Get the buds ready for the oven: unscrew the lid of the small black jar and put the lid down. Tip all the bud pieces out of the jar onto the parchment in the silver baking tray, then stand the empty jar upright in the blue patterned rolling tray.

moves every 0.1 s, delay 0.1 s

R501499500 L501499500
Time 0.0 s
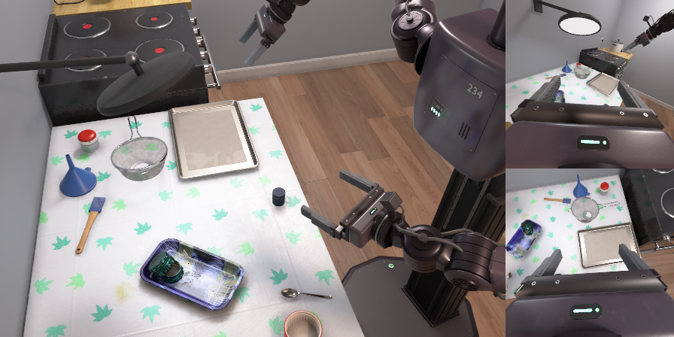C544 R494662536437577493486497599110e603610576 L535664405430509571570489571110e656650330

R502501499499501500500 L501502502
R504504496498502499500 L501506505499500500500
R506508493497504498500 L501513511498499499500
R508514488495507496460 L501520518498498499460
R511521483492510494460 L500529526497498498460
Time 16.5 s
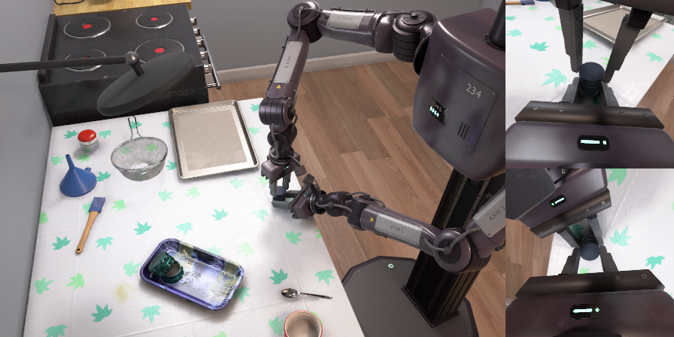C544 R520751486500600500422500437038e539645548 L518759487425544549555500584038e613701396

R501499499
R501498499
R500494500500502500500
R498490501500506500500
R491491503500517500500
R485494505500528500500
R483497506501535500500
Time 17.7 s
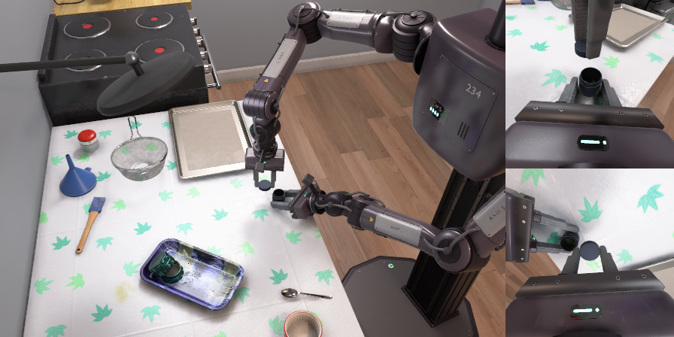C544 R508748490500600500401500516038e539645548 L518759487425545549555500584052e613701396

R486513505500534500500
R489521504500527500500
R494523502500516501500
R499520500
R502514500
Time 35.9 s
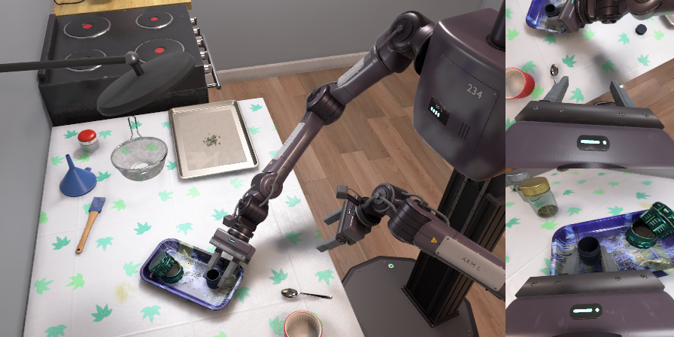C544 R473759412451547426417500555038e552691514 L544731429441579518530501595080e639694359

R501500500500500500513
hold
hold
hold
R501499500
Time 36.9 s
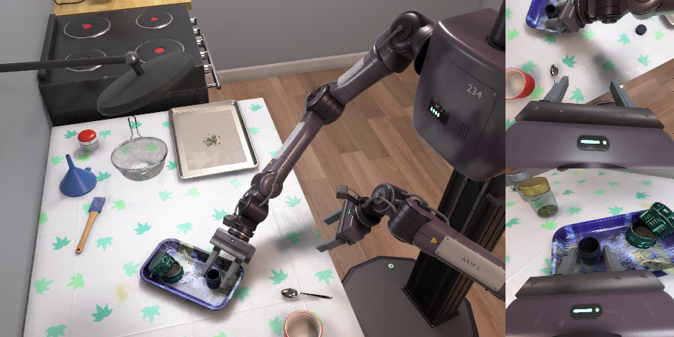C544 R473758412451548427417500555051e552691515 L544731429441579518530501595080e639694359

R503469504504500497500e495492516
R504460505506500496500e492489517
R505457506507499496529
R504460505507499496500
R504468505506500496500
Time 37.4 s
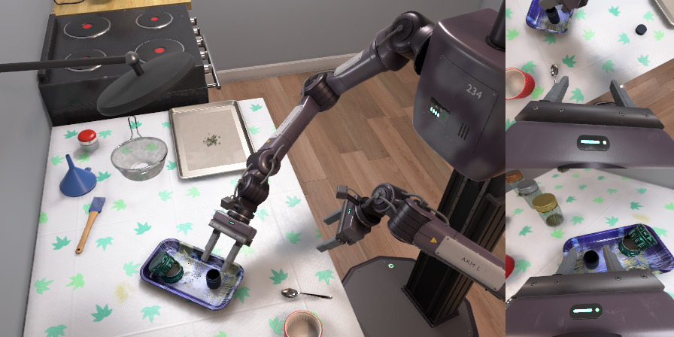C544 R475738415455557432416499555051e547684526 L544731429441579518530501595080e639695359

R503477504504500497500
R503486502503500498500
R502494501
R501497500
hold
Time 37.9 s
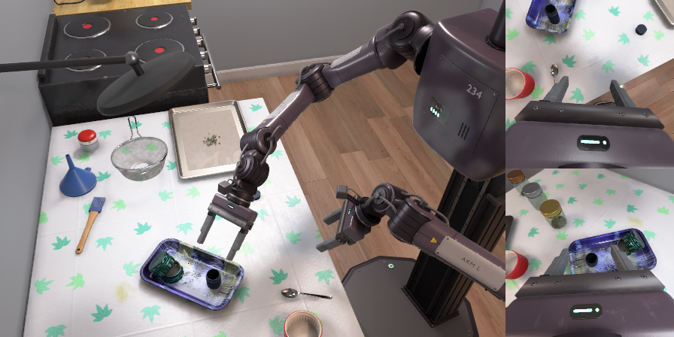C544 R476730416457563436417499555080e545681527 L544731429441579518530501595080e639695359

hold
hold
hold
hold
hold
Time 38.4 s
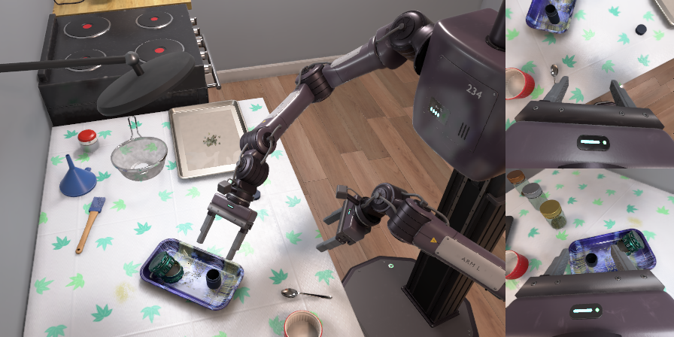C544 R476730416457563435417500555080e545681527 L544731429441579518530501595080e639695359

hold
hold
hold
hold
hold
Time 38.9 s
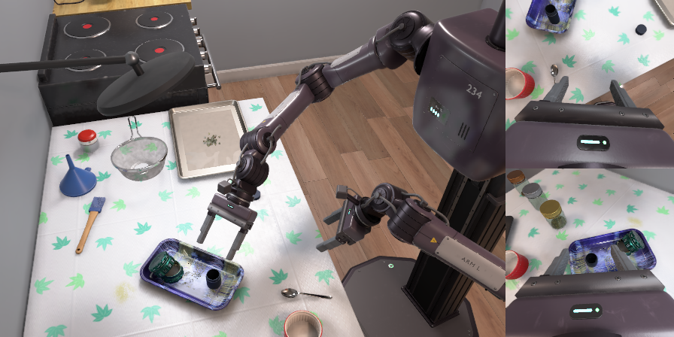C544 R476730416457563435417500555080e545681527 L544731429441579518530501595080e639695359

done
